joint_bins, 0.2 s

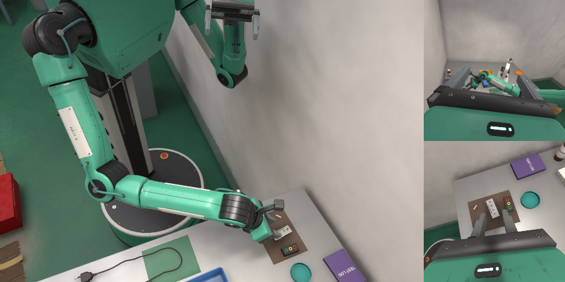R joints 32 18 -24 75 -133 66 -33, 735 -172 89, 42 45 -79, 74 -67 1, 37. L joints 35 2 -14 143 -131 90 9, 451 13 542, 51 -85 -15, -85 -52 9, 110. Torso joints 787. Camera 819 -626 969, -36 54 -76, 83 56 0

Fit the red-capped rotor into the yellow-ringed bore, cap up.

128 124 130 123 122 130 130 86 127 128 128 128 128 128 128 255 129
